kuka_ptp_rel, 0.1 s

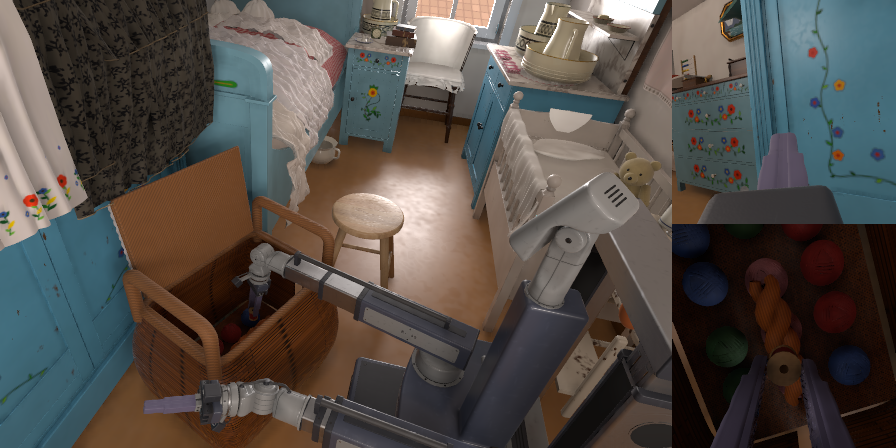R joints 17 104 107 8 -86 119, 663 -319 268, 11 11 -99, 70 -72 0, 29. L joints -7 7 13 -115 -41 109, 663 236 568, 83 49 27, 51 -86 0, 0. Torso joints 14. Camera 273 638 1404, 11 -80 -59, -97 -21 9

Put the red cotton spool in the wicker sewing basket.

R: GRIP(45.5)
L: GRIP(0.3)
